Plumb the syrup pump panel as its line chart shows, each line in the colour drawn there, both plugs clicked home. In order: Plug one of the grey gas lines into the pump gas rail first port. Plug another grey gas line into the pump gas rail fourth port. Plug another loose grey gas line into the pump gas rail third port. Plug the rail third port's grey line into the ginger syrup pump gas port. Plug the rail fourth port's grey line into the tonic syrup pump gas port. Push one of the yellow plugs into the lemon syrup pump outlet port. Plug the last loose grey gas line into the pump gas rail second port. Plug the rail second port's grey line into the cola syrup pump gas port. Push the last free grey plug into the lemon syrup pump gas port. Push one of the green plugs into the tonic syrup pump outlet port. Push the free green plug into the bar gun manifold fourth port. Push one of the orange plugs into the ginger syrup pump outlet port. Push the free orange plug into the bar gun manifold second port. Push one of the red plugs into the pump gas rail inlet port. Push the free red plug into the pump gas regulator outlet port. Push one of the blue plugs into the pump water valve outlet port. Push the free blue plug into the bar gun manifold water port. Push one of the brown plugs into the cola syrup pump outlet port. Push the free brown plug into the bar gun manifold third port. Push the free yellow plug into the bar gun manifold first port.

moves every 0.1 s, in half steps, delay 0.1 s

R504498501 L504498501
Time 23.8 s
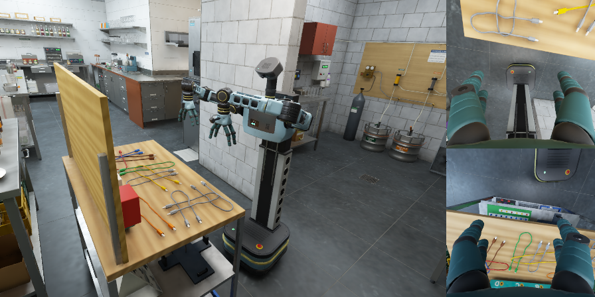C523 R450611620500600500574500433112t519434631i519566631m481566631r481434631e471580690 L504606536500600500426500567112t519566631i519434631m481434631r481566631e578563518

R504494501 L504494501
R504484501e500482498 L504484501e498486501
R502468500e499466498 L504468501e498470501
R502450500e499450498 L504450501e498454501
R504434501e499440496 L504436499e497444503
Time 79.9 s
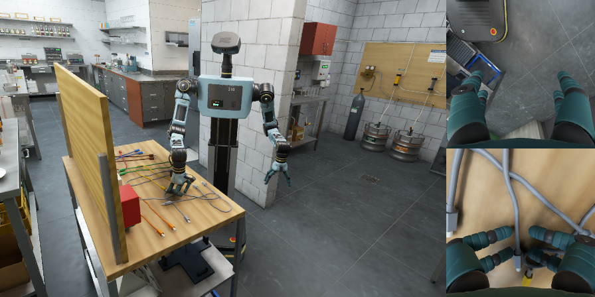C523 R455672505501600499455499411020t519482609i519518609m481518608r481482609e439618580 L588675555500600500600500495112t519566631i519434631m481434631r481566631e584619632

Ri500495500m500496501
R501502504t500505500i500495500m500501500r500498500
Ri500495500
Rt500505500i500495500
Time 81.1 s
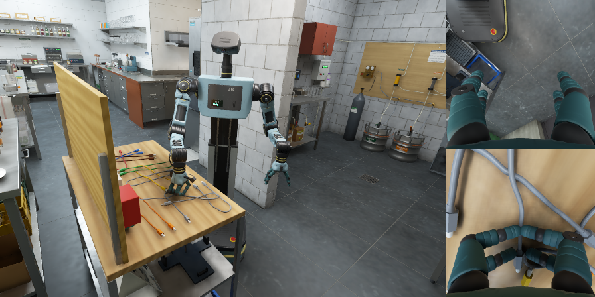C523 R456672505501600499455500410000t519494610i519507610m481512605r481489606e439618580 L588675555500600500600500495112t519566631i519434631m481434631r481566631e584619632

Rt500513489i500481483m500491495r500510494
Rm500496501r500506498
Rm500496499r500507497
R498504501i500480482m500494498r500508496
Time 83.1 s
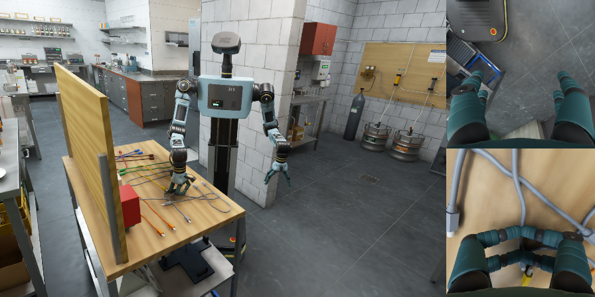C523 R456672505500600499455500411000t519495610i519507610m481505602r481495603e439618580 L588675555500600500600500495112t519566631i519434631m481434631r481566631e584619632

hold
hold
hold
hold
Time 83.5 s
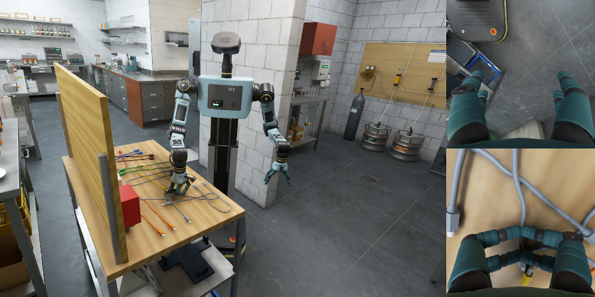C523 R456672505500600500455500411000t519495610i519507610m481505602r481495603e439618580 L588675555500600500600500495112t519566631i519434631m481434631r481566631e584619632

hold
hold
hold
Rt500516485i500477475
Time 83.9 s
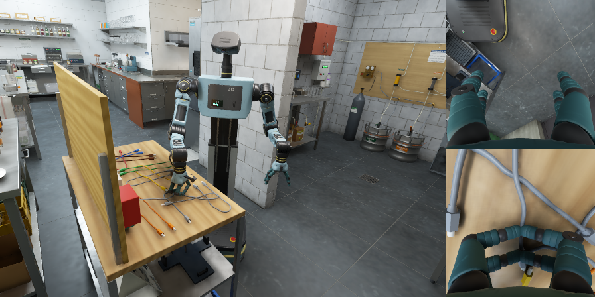C523 R456672505500600500455500411000t519495610i519507610m481505602r481495603e439618580 L588675555500600500600500495112t519566631i519434631m481434631r481566631e584619632

R498504501t500507491i500485485m500497498r500504496
R498506501499500498500t500491499i500504497m500511506r500490504
Rt500482501i500518500m500521509r500480507
R498506501t500482502i500521501m500521509r500480507
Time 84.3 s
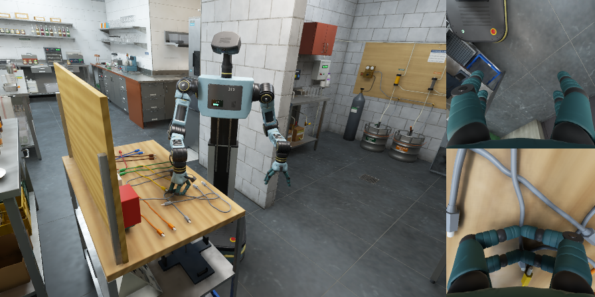C523 R456672505500600500455500411000t519494609i519507610m481505602r481494603e439618580 L588675555500600500600500495112t519566631i519434631m481434631r481566631e584619632

Rt500486502i500517502m500521508r500486504
Ri500507501m500511503
Rt500498500i500502500m500509503
Rt500499500m500508503
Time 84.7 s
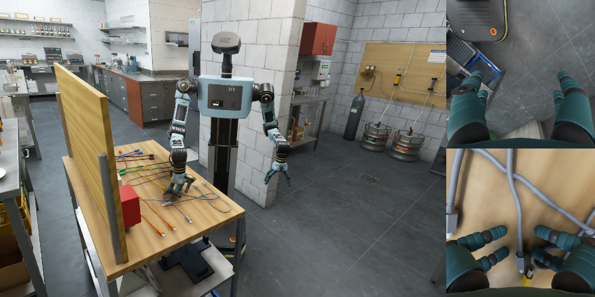C523 R456672505501600499455499411036t519474611i519526611m481524609r481475610e439618580 L588675555500600500600500495112t519566631i519434631m481434631r481566631e584619632

R500500500500500498500
hold
Rm500507503
R500500502m500507503
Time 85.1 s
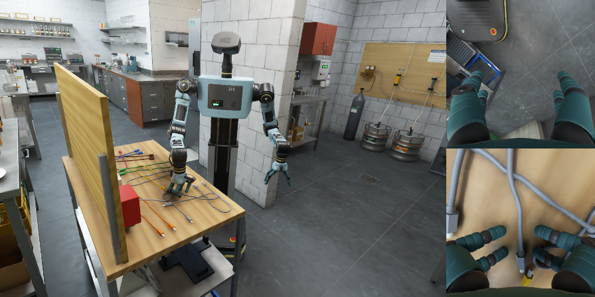C523 R456672505501600499455499411037t519473611i519526611m481525610r481474610e439618580 L588675555500600500600500495112t519566631i519434631m481434631r481566631e584619632

R500498502m500508503
R500492502
R498474501m500507503
R498454500500500500500
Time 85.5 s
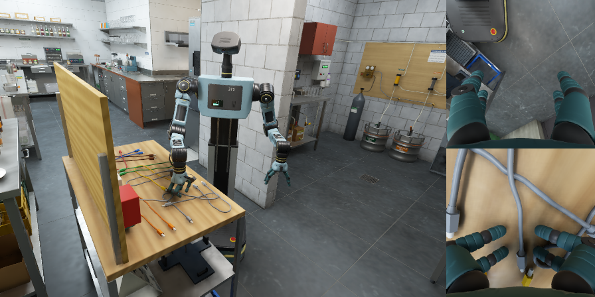C523 R456672505501600499455500411037t519473611i519526611m481527611r481474611e439618580 L588675555500600500600500495112t519566631i519434631m481434631r481566631e584619632

R498434501501500502500
R500426502m500499498
R500430502m500498498
R500444502m500498498
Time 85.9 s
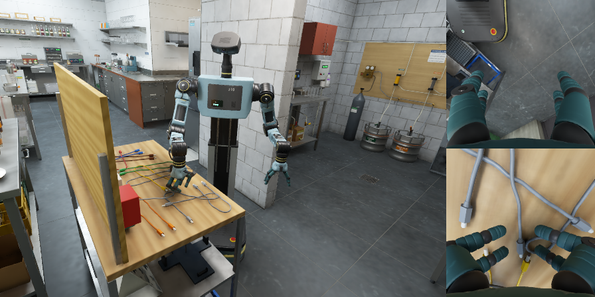C523 R456664505501600499455499411037t519473611i519526611m481529613r481474611e438617580 L588675555500600500600500495112t519566631i519434631m481434631r481566631e584619632

R500466502m500499499
R500484502m500499499
hold
hold
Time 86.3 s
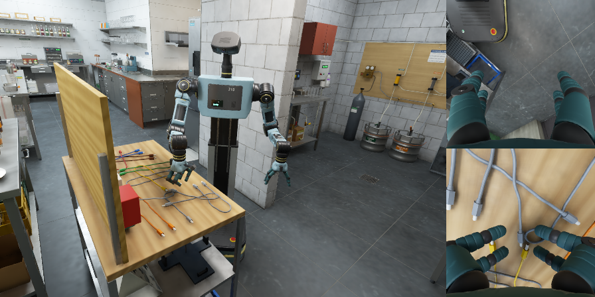C523 R456656505500600499455500411037t519473611i519526611m481527611r481474611e438617578 L588675555500600500600500495112t519566631i519434631m481434631r481566631e584619632

R500502502500498500500t500501499i500499499r500501499
R500514502500492500500t500508498i500497498m500492498r500504498
R501530504500482500500t500504499i500496499r500504499
R503550505499474498500t500503499i500496499m500497498r500504499
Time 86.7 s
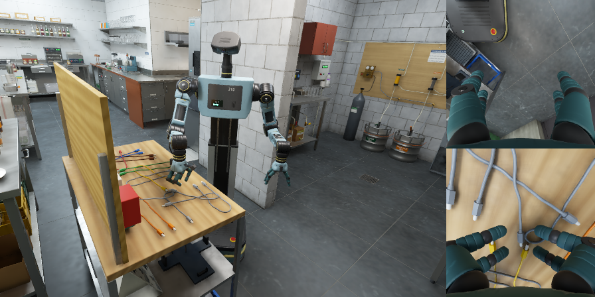C523 R456656505500600500456500410034t519476610i519525610m481525610r481475610e438616578 L588675555500600500600500495112t519566631i519434631m481434631r481566631e584619632

R502562507499468498500t500503500i500495500m500497500r500505500
R501562504499474498500t500501499i500499499m500499499r500501499
R501554504499482498500t500504498i500495497m500493497r500505497
R501544502t500502500i500497500m500498500r500502500
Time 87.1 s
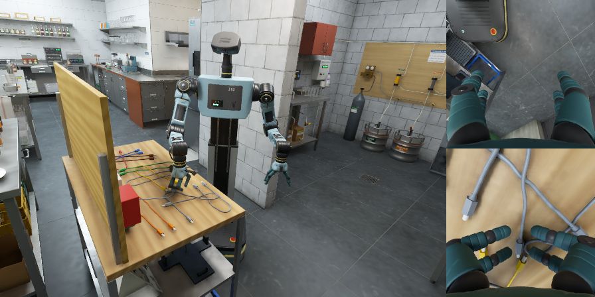C523 R456665505501600500471500404025t519480609i519521609m481520609r481480609e437617580 L588675555500600500600500495112t519566631i519434631m481434631r481566631e584619632

R500534502t500503499i500495498m500496498r500505498
R500524502t500499501i500501501m500501501r500499501
R500514502t500500501i500500501r500500501
R500508502
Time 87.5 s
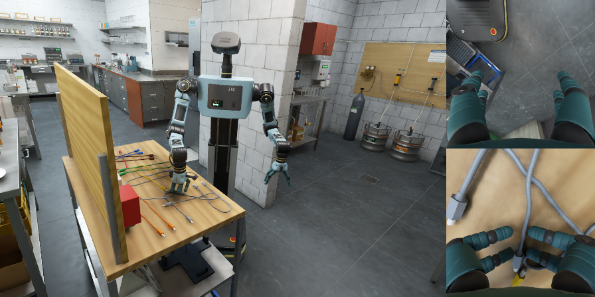C523 R456672506502600500474500403019t519483608i519517608m481516607r481483607e437618580 L588675555500600500600500495112t519566631i519434631m481434631r481566631e584619632

hold
Rm500501501
hold
Rt500499500
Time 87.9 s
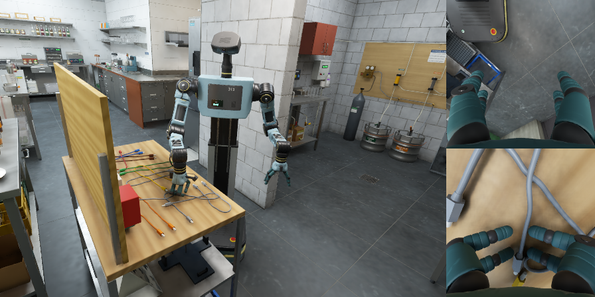C523 R456673506502600499474500403019t519482609i519518609m481517608r481482608e437618580 L588675555500600500600500495112t519566631i519434631m481434631r481566631e584619632

Rr500499501
Rt500505500i500495500m500496501r500504501
Rt500505500
Rt500505500i500495500m500496500r500504500
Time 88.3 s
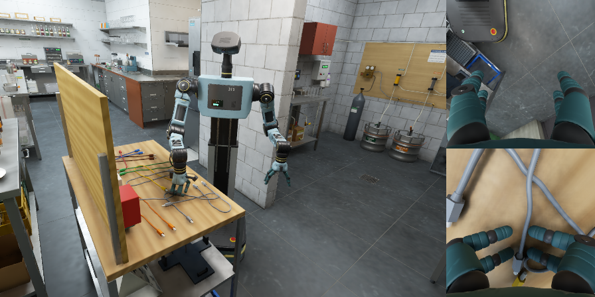C523 R456673506502600499474500403018t519483609i519517609m481517609r481483609e437618580 L588675555500600500600500495112t519566631i519434631m481434631r481566631e584619632

Rt500505500i500495500m500495500r500505500
Rt500505500i500495500m500495500
Rt500505500i500495500r500504501
Rt500505500i500495500m500496501r500499501
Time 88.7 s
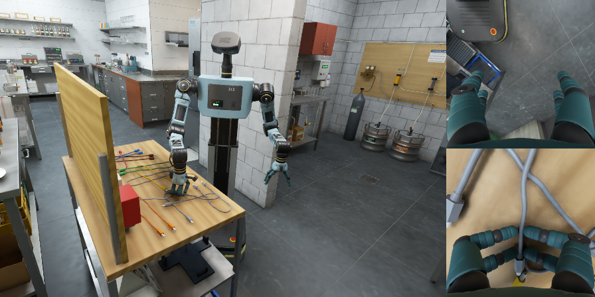C523 R456673506502600499474500403005t519490609i519511609m481511608r481488608e437618580 L588675555500600500600500495112t519566631i519434631m481434631r481566631e584619632

Rt500505500i500495500m500501501
Rt500504497i500495496m500496497r500505497
Rt500510491i500485488m500487489r500515489
Rt500514486i500479479m500480481r500521481
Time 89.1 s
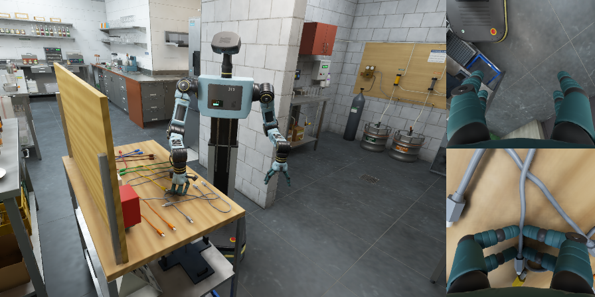C523 R456673506502600499474500403002t519492611i519510611m481510610r481488609e437618580 L588675555500600500600500495112t519566631i519434631m481434631r481566631e584619632

Rt500515485i500478477m500479479r500521479
hold
Ri500479478
hold
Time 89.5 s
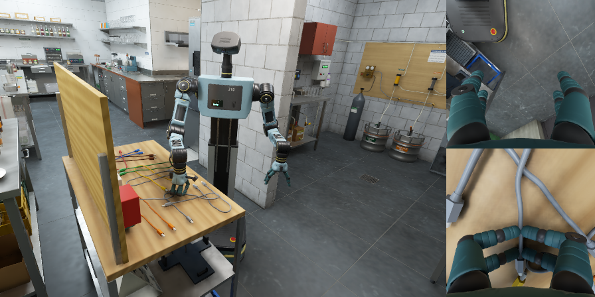C523 R456673505502600499474500403000t519493609i519509609m481509608r481491608e437618580 L588675555500600500600500495112t519566631i519434631m481434631r481566631e584619632

Rt500514487i500480480m500481481r500519481
R500502502t500512490i500483485m500484486r500516486
Rt500509493i500487489m500487490r500512490
hold
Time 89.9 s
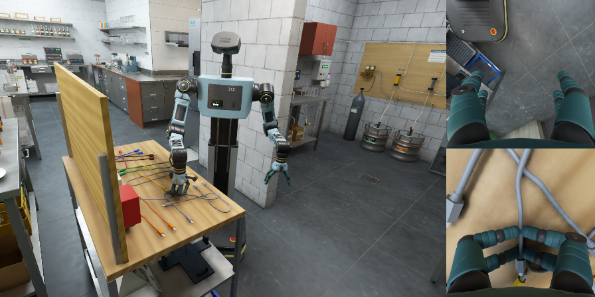C523 R456673506502600499474500403000t519492609i519509609m481509608r481491608e437618580 L588675555500600500600500495112t519566631i519434631m481434631r481566631e584619632

Rt500510491i500484487m500485488r500515488
R500502502500500500500t500512490i500482485m500483486r500517486
Rt500513488i500481482m500481483r500518483
Rt500514487i500479480m500480481r500520481
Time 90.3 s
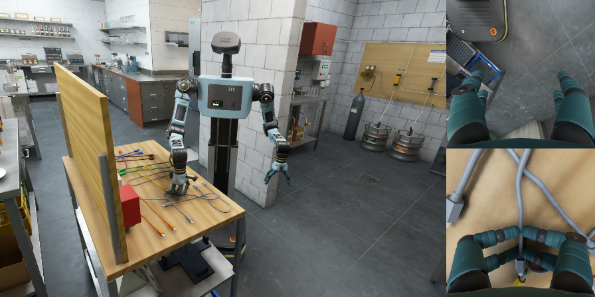C523 R456673506502600499474500403000t519492609i519509609m481509608r481491608e437618580 L588675555500600500600500495112t519566631i519434631m481434631r481566631e584619632

Rt500515486i500479478m500479479r500521479
hold
Rr500520480
hold
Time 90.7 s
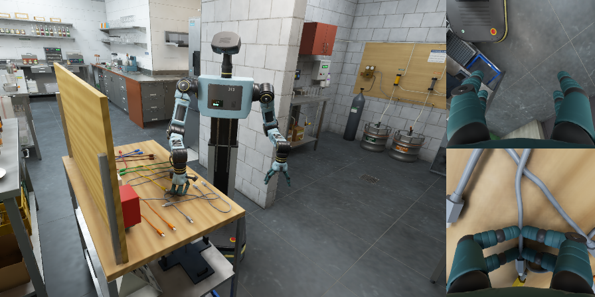C523 R456673506502600499474500403000t519492609i519508609m481508608r481491608e437618580 L588675555500600500600500495112t519566631i519434631m481434631r481566631e584619632

hold
hold
R508486510
R519462517
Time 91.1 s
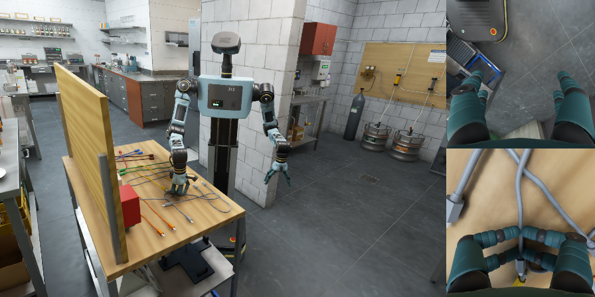C523 R456673506502600499474500403000t519492609i519508609m481508608r481491608e437618580 L588675555500600500600500495112t519566631i519434631m481434631r481566631e584619632

R535422525500498502500
R545384527499494504500t500514488i500480481m500481482r500519482
R544358529495482505500t500515487i500479479m500480480r500520480
R535346527491466504500t500515486e484486480
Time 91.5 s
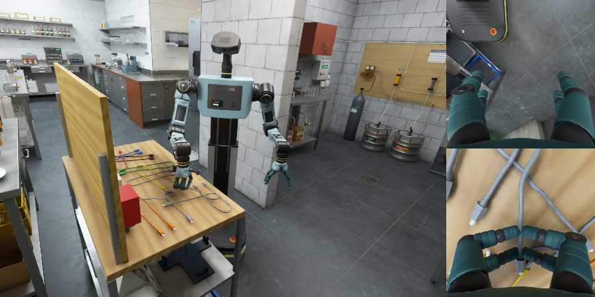C523 R460666508501600499475499403000t519492609i519508609m481508608r481491608e438619582 L588675555500600500600500495112t519566631i519434631m481434631r481566631e584619632

R521340524485448503500e431462461
R511338521481436502500e391436447
R500338525478426499500e379420446
R493342527476420496500e385412458
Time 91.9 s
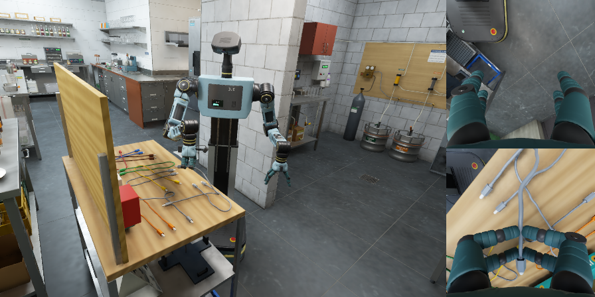C523 R466637512500599489499489401000t519493609i519508609m481508608r481491608e430614577 L588675555500600500600500495112t519566631i519434631m481434631r481566631e584619632

R485352529473416491500e384410478
R476362529470414487500e378404501
R470372532468414480500e374402527
R466378531469414474500e386410547
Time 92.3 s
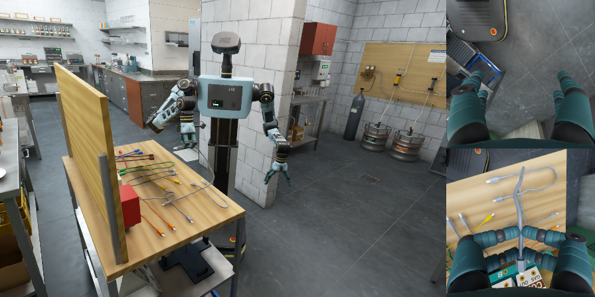C523 R464612516511596476543473414000t519493608i519508609m481509608r481491608e410600572 L588675555500600500600500495112t519566631i519434631m481434631r481566631e584619632

R464380530473412469500
R462380528475412465500m500479479
R463382526478412462500
R460384527481414460500
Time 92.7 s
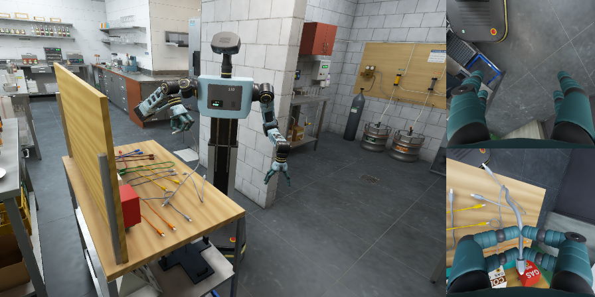C523 R460595520535589472569455444000t519493608i519508609m481509608r481491608e394588580 L588675555500600500600500495112t519566631i519434631m481434631r481566631e584619632

R447396543486422464500e474470523
R426414560491434469500e458456547
R404448584e436444602
R391480601498484491500e443460632
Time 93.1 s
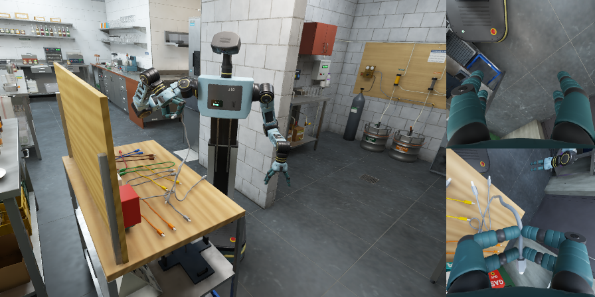C523 R452575527564576489575435487000t519493608i519508608m481509609r481491608e389583585 L588675555500600500600500495112t519566631i519434631m481434631r481566631e584619632

R387504611501502502500e468502632
R386520613502510509500t500514487e496538618
R387536609504518515500e513554610
R389552601507526522500e519546616
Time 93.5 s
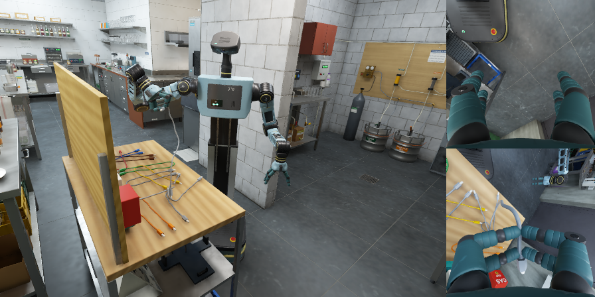C523 R433574543567573490573432491000t519493608i519508608m481509609r481491608e383582605 L587675556500600500600500495112t519566631i519434631m481434631r481566631e584619632

R398576591511538531500e525534625
R407598578515548539500e531518635
R414614568520554544500e536496640
R418622560524558545500e540482633
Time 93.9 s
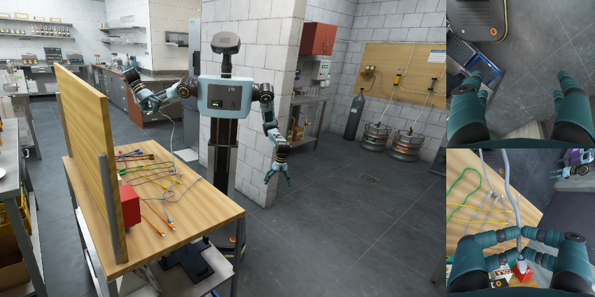C523 R415586558554582481578443474000t519493608i519508608m481509609r481491608e387591626 L588675555500600500600500495112t519566631i519434631m481434631r481566631e584619631

R419626555529560544500e543484613
R419628553531562542500e542490588
R418628548532560539500e535492566
R416628541530554536500e524488545
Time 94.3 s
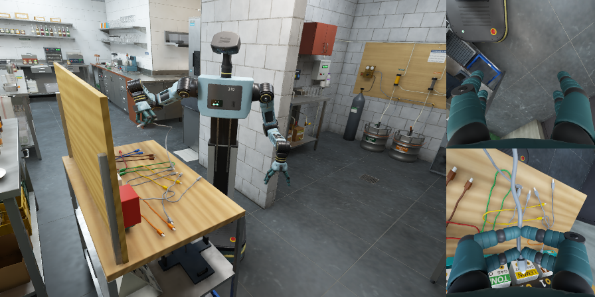C523 R401607567527594480574467442000t519493608i519507608m481508609r481491608e394589645 L588675555500600500600500495112t519566631i519434631m481434631r481566631e584619631

R411628528526540529500
R406630514522526522500e501504496
R402628499517512516500e492514475
R400628490513502513500
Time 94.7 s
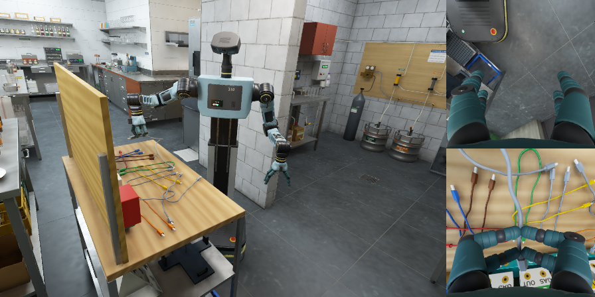C523 R386628572508599491560488421000t519493608i519507608m481508609r481491608e397588650 L588675555500600500600500495112t519566631i519434631m481434631r481566631e584619632

R397624481510496511500
R398620478508496510500
R404600471504496507500
R413578467502498507500
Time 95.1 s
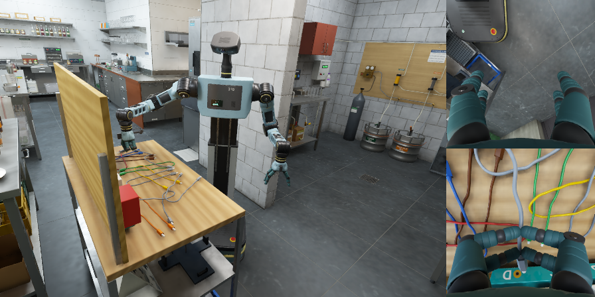C523 R370650569503600499561497421000t519493608i519507608m481508609r481491608e393589642 L588675555500600500600500495112t519566631i519434631m481434631r481566631e584619632

R428552464501498506500
R444532466
R461518474
R474508481
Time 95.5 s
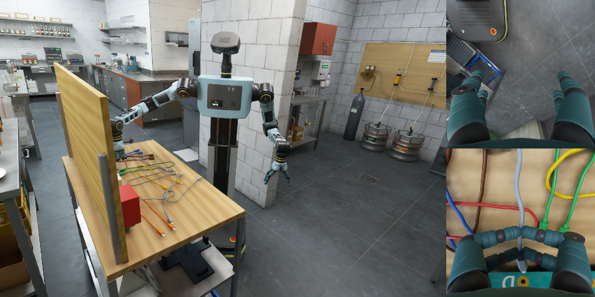C523 R357661564501600501562500421000t519493608i519507608m481508609r481491608e388589631 L587675555500600500600500495112t519566631i519434631m481434631r481566631e584619632

hold
R495500497t500513489i500482482m500481481r500519483
Rt500510492i500485486m500484485r500516487
Rt500508494i500488490m500487489r500512491
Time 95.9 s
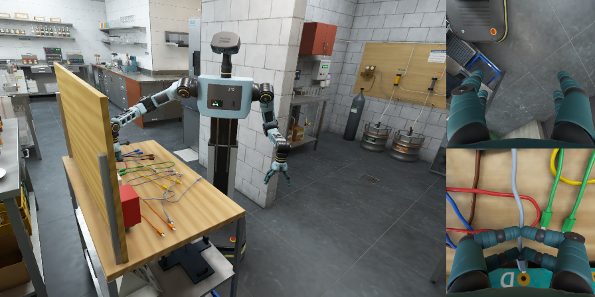C523 R354662561500600500562500421000t519493608i519507608m481508609r481491608e387588628 L588675555500600500600500495112t519566631i519434631m481434631r481566631e584619632

Rt500507496i500490493m500489492r500510493
Ri500490492
Rm500489491
Rt500507495
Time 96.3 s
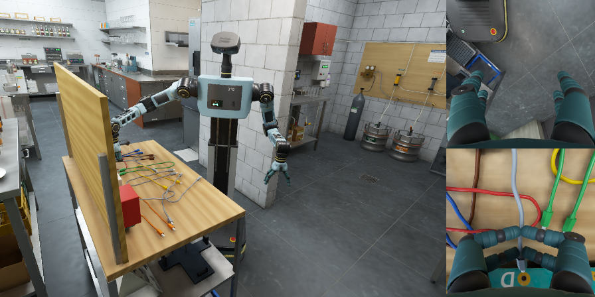C523 R353662561500600500562500421000t519493608i519507609m481509610r481491609e387589628 L588675555500600500600500495112t519566631i519434631m481434631r481566631e584619632

R504498499
hold
hold
hold
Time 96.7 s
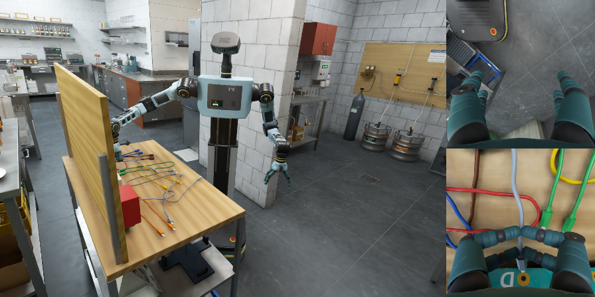C523 R354662561500600500562500421000t519493608i519507609m481509610r481491609e387589628 L588675555500600500600500495112t519566631i519434631m481434631r481566631e584619632

hold
R502496500500502502500
R499496496497504503500
R498496491495508505500
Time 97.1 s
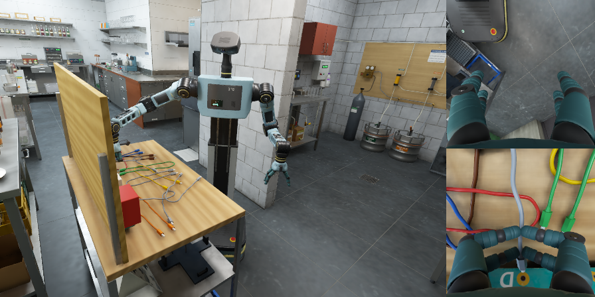C523 R354662561500600500562500421000t519493608i519507609m481509610r481491609e387589628 L588675555500600500600500495112t519566631i519434631m481434631r481566631e584619632

R497496489494510507500
R497496489494510507500
R496496491
R496498491
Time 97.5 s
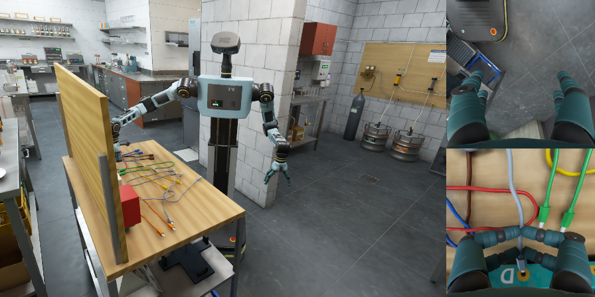C523 R353662559496600497558500418000t519493608i519507609m481509610r481491609e387589628 L588675555500600500600500495112t519566631i519434631m481434631r481566631e584619632

R494500492
R492504492
R491506494
R491504494
